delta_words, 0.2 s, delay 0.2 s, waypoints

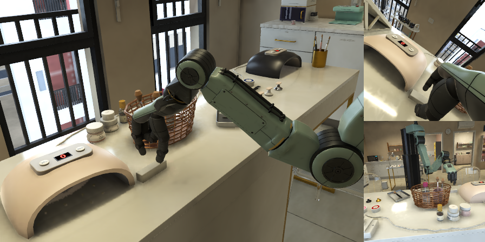R -93 408 713, -4 100 -5, -76 0 65, 24, tips 20 26 148, 20 86 150, 8 52 89, -13 49 80. Camera 493, -1 41 91, 100 4 0

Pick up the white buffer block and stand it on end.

R right 10 down 20 away 40 tipnear 20 tipleft 17 close 1t500500500i500500500m500500500r500500499
